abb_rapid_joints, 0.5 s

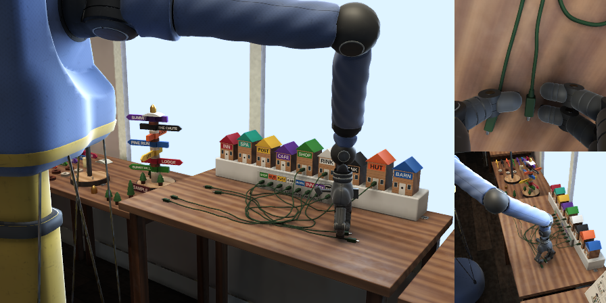R joints 67 84 -107 91 -49 -5 97, 477 -787 5, 0 -3 -100, 100 -1 1, 20, tips 0 -22 159, 15 21 160, -15 21 160. Torso joints 887. Base. Camera -1039 -843 649, 93 27 -25, 28 -96 0
MoveAbsJ [66.8,84.3,-107.3,91.2,-49.4,-5.1,96.7], vmax, fine, tool0;
g_MoveTo 20.0;
Set_thumb [0.0,-21.7,158.8];
Set_index [15.2,20.9,160.0];
Set_middle [-15.2,20.6,159.8];
Set_torso [886.5];
Set_base [0.0,0.0,0.0];

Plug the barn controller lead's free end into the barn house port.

MoveAbsJ [66.8,83.9,-107.3,91.0,-49.9,-5.4,97.4], vmax, fine, tool0;
g_MoveTo 5.1;
Set_thumb [0.0,-14.8,158.8];
Set_index [15.2,12.1,160.0];
Set_middle [-15.2,11.8,159.8];
